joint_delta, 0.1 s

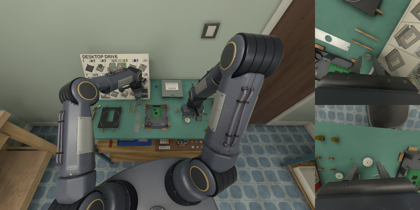R joints -8 31 -30 121 -9 25 -5, 370 -301 46, 1 0 -100, 8 100 0, 54. L joints -16 71 15 58 -37 65 -42, 581 -32 45, 0 1 -100, 100 10 0, 33. Torso joints 540. Base. Head -15 54. Camera 44 -20 723, 56 -15 -82, -26 -97 0

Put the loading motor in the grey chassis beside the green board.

L505516499495499487497500 B500500500
